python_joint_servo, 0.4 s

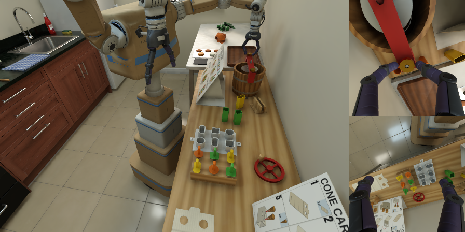R joints 155 31 -131 106 -78 49 60, 342 -299 454, 0 0 -100, 0 100 0, 126, tips 0 -74 146, 0 74 147. L joints 106 49 -124 51 -78 22 96, 428 545 226, 0 0 -100, -100 -7 0, 33, tips 0 25 146, 0 -25 147. Torso joints 582. Base. Camera 740 -762 760, -47 60 -65, 82 57 -6
right.servo_j([2.705, 0.550, -2.284, 1.846, -1.358, 0.863, 1.042])
right.gripper.move(0.126)
right.move_thumb(0.000, -0.074, 0.146)
right.move_index(0.000, 0.074, 0.147)
left.servo_j([1.845, 0.849, -2.165, 0.896, -1.370, 0.380, 1.678])
left.gripper.move(0.033)
left.move_thumb(0.000, 0.025, 0.146)
left.move_index(0.000, -0.025, 0.147)
torso.move(0.582)
base.move(0.000, 0.000, 0.000)

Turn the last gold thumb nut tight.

right.servo_j([2.702, 0.552, -2.283, 1.849, -1.356, 0.860, 1.045])
left.servo_j([1.815, 0.849, -2.103, 0.865, -1.401, 0.347, 2.581])
left.gripper.move(0.024)
left.move_thumb(0.000, 0.021, 0.146)
left.move_index(0.000, -0.020, 0.147)
